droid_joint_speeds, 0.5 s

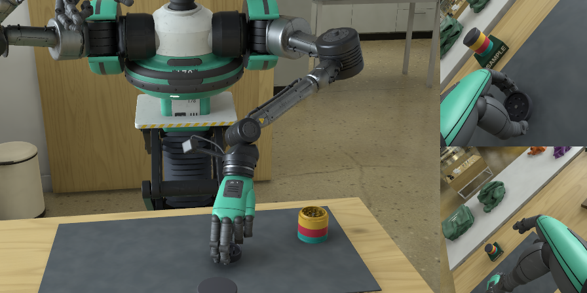R joints 109 59 -52 125 -109 95 -46, 492 -151 455, 55 65 -52, 65 -73 -22, 96, tips 15 -12 123, 24 105 124, 6 106 125, -10 40 66, -22 39 60. L joints 102 30 -111 87 60 -45 59, 621 58 27, 0 0 -100, -96 27 0, 53, tips 15 -12 124, 24 -79 125, 6 -80 125, -10 -40 62, -21 -39 56. Torso joints 202. Camera 1527 -17 590, -93 7 -36, 8 100 -1

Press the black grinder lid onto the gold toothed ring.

[-0.25, -0.01, 0.00, -0.10, 0.20, -0.27, -0.08, 0.15, 0.000, 0.022, 0.003, 0.000, -0.017, 0.002, 0.000, -0.019, 0.000, 0.000, 0.000, 0.000, 0.000, 0.000, 0.000, -0.06, 0.54, 0.12, 0.40, -0.15, 0.53, 0.21, 0.61, 0.000, -0.002, -0.002, 0.000, 0.000, 0.000, 0.000, 0.000, 0.000, 0.000, -0.001, -0.006, -0.002, -0.002, -0.007, 0.000]
